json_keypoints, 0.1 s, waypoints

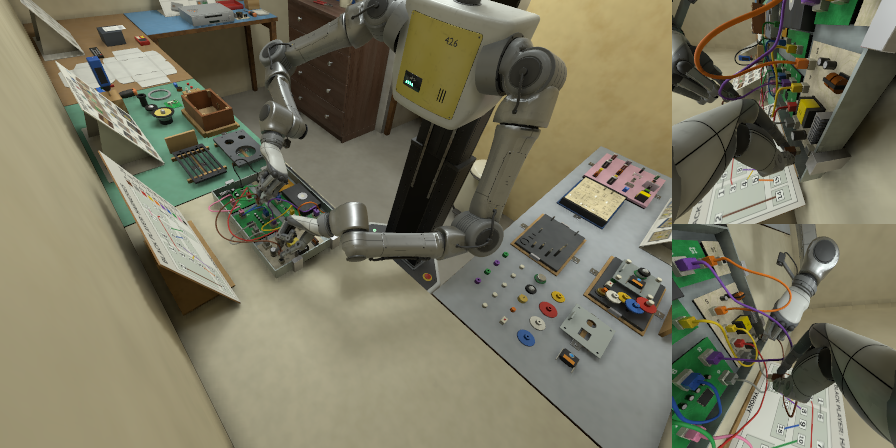R 621 -112 148, 71 3 -71, 0 100 4, 0, tips 17 39 134, 19 61 136, 7 48 67, -11 46 60. L 644 25 60, 76 -2 -66, -1 100 -5, 0, tips 17 -41 134, 17 -62 136, 7 -48 68, -11 -47 60. Base. Camera 896 491 760, -47 -48 -74, -77 63 7
{"right": {"points": [536.5, -115.1, 232.5, 621.3, -121.5, 147.2, 621.2, -101.5, 148.0], "thumb": [16.6, 38.6, 133.8], "index": [18.8, 60.8, 135.5], "middle": [7.0, 48.5, 67.1], "ring": [-10.8, 46.5, 59.7]}, "left": {"points": [552.9, 27.7, 138.2, 643.4, 34.7, 59.1, 643.6, 14.7, 60.0], "thumb": [17.0, -40.9, 134.1], "index": [17.5, -61.9, 136.1], "middle": [7.0, -48.4, 68.0], "ring": [-10.8, -47.1, 60.1]}, "base": [0.0, 0.0, 0.000]}

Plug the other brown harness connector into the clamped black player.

{"right": {"points": [536.4, -114.7, 231.9, 621.1, -121.1, 146.7, 621.1, -101.1, 147.5], "thumb": [18.6, 57.6, 126.8], "index": [20.9, 42.7, 127.4], "middle": [6.9, 48.4, 67.1], "ring": [-10.8, 47.3, 58.9]}, "left": {"points": [553.0, 31.5, 134.1, 643.6, 35.5, 54.9, 643.3, 15.5, 56.0], "thumb": [21.9, -80.8, 112.2], "index": [26.1, -18.8, 110.1], "middle": [7.0, -47.8, 68.3], "ring": [-10.8, -46.4, 60.4]}, "base": [0.1, -0.1, -0.001]}
